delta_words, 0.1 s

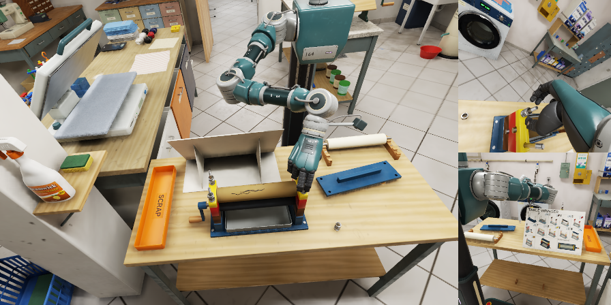R 168 562 420, -3 100 -5, -46 -5 -89, 35, tips 15 22 124, 23 71 125, 7 72 125, -10 40 66, -21 39 59. Base. Camera 1630, -7 71 70, 100 10 0

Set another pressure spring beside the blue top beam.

R down 22 near 1 tipaway 0 close 1t500500500i500500500m500500500r500500500l500500500 B500500500
